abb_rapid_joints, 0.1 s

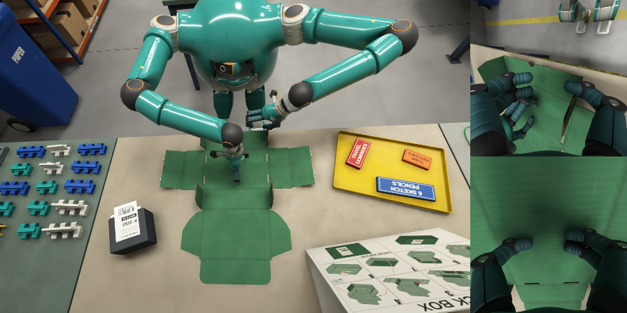R joints 119 36 -90 86 98 -76 -107, 514 10 2, 0 1 -100, -100 -1 0, 43, tips 0 -31 130, 12 29 130, -12 29 130. L joints 115 82 -90 129 119 -48 -27, 370 87 71, -14 -54 -83, -9 84 -53, 43, tips 0 31 129, 12 -30 131, -12 -30 131. Torso joints 385. Base. Camera 863 71 785, -45 -8 -89, -1 100 -9
T_ROB_R: MoveAbsJ [119.3,36.1,-90.1,85.5,98.3,-76.4,-106.6], vmax, fine, tool0;
T_ROB_R: g_MoveTo 43.4;
T_ROB_R: Set_thumb [0.0,-31.3,129.7];
T_ROB_R: Set_index [11.5,29.3,130.3];
T_ROB_R: Set_middle [-11.5,29.2,130.4];
T_ROB_L: MoveAbsJ [115.4,81.7,-89.8,129.4,118.9,-48.5,-26.9], vmax, fine, tool0;
T_ROB_L: g_MoveTo 43.4;
T_ROB_L: Set_thumb [0.0,30.7,129.4];
T_ROB_L: Set_index [11.5,-29.8,130.6];
T_ROB_L: Set_middle [-11.5,-29.8,130.6];
Set_torso [385.4];
Set_base [0.0,0.0,0.0];

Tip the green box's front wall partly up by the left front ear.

T_ROB_R: MoveAbsJ [118.3,35.4,-90.9,85.2,97.5,-75.5,-106.5], vmax, fine, tool0;
T_ROB_R: g_MoveTo 45.3;
T_ROB_R: Set_thumb [0.0,-31.3,131.0];
T_ROB_R: Set_index [11.5,31.3,134.3];
T_ROB_R: Set_middle [-11.5,31.6,133.4];
T_ROB_L: MoveAbsJ [116.4,81.7,-88.2,126.8,119.0,-49.7,-28.6], vmax, fine, tool0;
T_ROB_L: g_MoveTo 44.5;
T_ROB_L: Set_thumb [0.0,31.7,129.3];
T_ROB_L: Set_index [11.5,-30.0,130.7];
T_ROB_L: Set_middle [-11.5,-30.0,130.7];
Set_base [0.1,-0.1,0.0];
